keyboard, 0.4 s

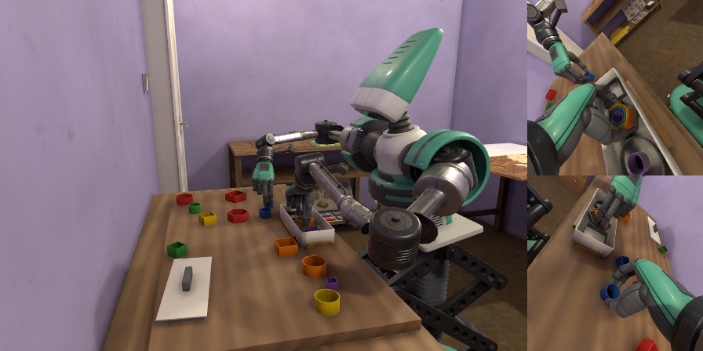R 7 409 1261, 0 100 -1, -7 -1 -100, 27, tips 15 24 124, 23 67 126, 6 66 125, -10 40 61, -21 39 54. L 114 404 1058, 0 100 0, 16 0 -99, 49, tips 15 -14 124, 24 -78 125, 7 -78 126, -10 -43 56, -22 -42 51. Base. Camera 1282, -1 24 97, 100 3 0

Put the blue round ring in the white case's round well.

R> d1 r12 w1 x15 ring 0 1 -3 little 0 0 -1 L> f1 x14 thumb 0 11 1 index 0 -5 0 middle 0 -7 1
